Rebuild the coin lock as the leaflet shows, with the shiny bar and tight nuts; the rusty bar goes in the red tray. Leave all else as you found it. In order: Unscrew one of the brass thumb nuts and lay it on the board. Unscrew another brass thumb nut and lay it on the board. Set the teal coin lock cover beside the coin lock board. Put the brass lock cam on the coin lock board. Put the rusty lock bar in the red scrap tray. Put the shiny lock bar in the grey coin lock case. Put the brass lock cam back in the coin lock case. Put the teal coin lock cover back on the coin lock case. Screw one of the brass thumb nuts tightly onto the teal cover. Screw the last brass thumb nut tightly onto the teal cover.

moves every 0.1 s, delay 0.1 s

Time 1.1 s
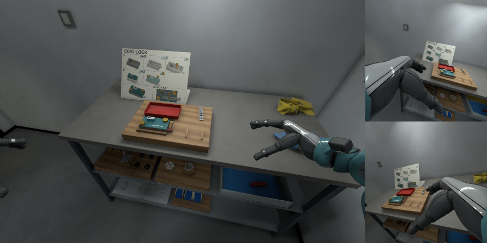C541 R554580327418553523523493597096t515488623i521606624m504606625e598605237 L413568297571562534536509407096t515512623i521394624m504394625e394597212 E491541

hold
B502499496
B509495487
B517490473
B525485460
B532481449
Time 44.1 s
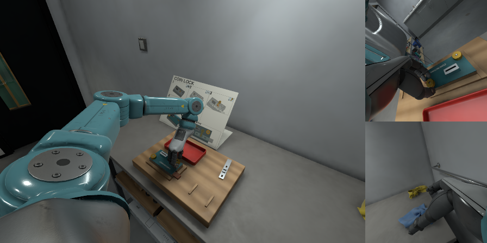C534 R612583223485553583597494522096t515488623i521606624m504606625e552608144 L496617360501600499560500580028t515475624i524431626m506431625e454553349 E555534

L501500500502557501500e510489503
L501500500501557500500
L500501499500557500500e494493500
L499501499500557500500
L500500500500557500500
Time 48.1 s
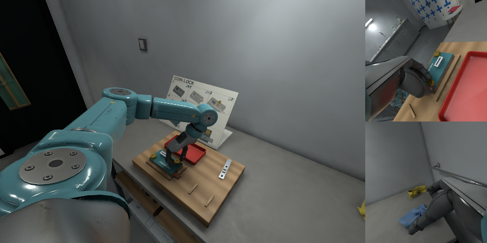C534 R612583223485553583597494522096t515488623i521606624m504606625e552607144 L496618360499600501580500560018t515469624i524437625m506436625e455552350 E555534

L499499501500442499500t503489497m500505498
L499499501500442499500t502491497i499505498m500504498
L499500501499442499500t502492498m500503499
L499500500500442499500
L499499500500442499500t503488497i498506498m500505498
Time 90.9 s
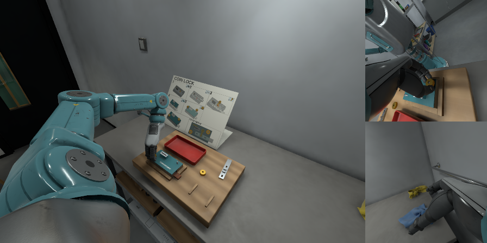C534 R612583223484553583597493522096t515488623i521606624m504606625e552608144 L471618368499600500485500599016t514468624i524437625m507437625e429546342 E555534

L500500500500443500500t503485495i498506498m499507497
L500499499500443500500t503487496i498505498m499506498
L499499499500455499500t502488496m499505498
L499500500500477499500t502487496m500505498
Lt502484495i499507498m500506497
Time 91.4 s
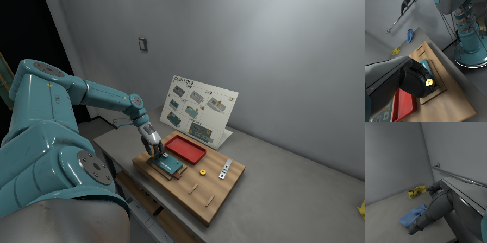C534 R612583224485553584597493522096t515488623i521606624m504606625e552608145 L471618368500600500413500549017t515469624i523436625m506437625e420529335 E555534

Lt503482494i499509498m500508497
hold
Lt502488497i499506499m500505499
L501499500t500496499i499502499m500502499
L501499500500503500500t500501500i500499500m500499500
L501499500500511500500t500501500i500498500
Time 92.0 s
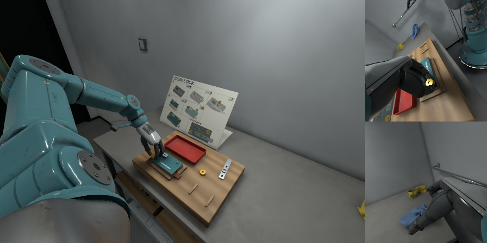C534 R612583223485553583597493522096t515488623i521606624m504606625e552608145 L471618368500600500413500549019t515470624i524435625m506437625e420529335 E555534

L501499500500522500500t500501500i500498500m500498500
L501499500500537500500
L500500500500550500500
L500501500500556500500i500501500
L500501500500558501500
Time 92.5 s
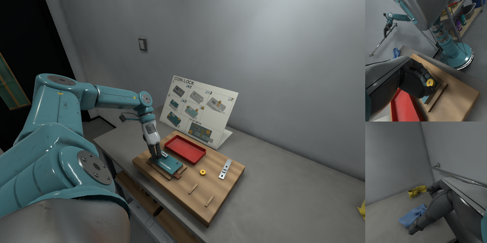C534 R612583223485553583597494522096t515488623i521606624m504606625e552608144 L471617368501600500465501594022t515471624i524434625m506435625e427543341 E555534

L501500500501558501500t499500499e524531510
L501500501501558501500
L501501500500558501500
L501502500500554501500i500501499
L501501500500535501500
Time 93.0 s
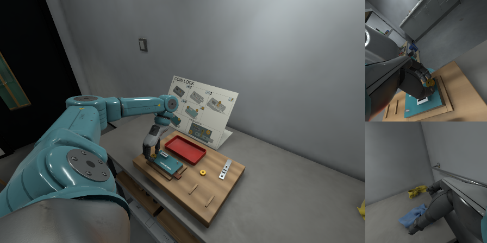C534 R613583224485553583597494522096t515488623i521606624m504606625e551608145 L471618368500600500562500578022t515471623i524434625m506434625e436555344 E555534

hold
L500500500500502500500t501500501
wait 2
Li500498501
L500500501t500496499i499500500m500502499
L500500501500499500500t501489497i499504499m500505498
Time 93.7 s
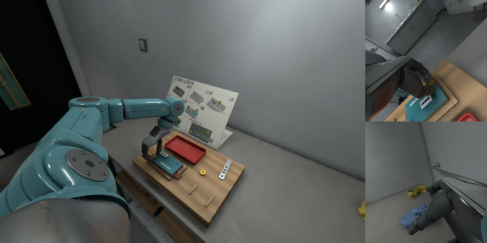C534 R613583224485553583597494522096t515488623i521606624m504606625e551608145 L471618368500600500571500571022t515471624i524433625m506434625e437555344 E555534

L500500500500497500500t501482494i499508498m500509497
L500500500500489500500t501489497i499505499m500506498
L500500500500478500500i499505499m500507498
L500500500500463500500
L499500500500450500500t501489497
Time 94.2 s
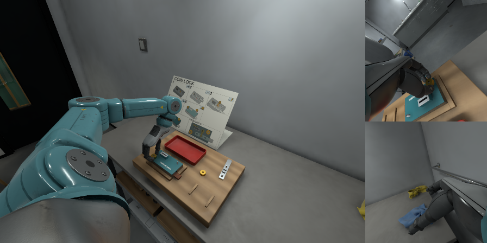C534 R613583224484553583597494522096t515488623i521606624m504606625e551608145 L471618368500600500545500589018t516468623i523435625m506436625e436555344 E555534

L499500500500444500500m500506498
L499499500500443500500t501487496i499506499m500507498
L500499500500443500500t501485495i499507498m500507497
L500500500500443500500t501483494i499508498m499508497e477458487
L500500499500443499500e477456483
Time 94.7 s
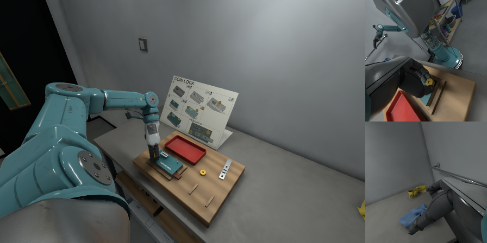C534 R613583224484553583597493522096t515488623i521606624m504606625e552608145 L471618368499600500447500585017t516468623i523436625m506437625e426540340 E555534

L500499499500446499500i499507498
L500499500500465499500
hold
Lt501486495i499505498m500506497
Lt500489497i500504499m500505498
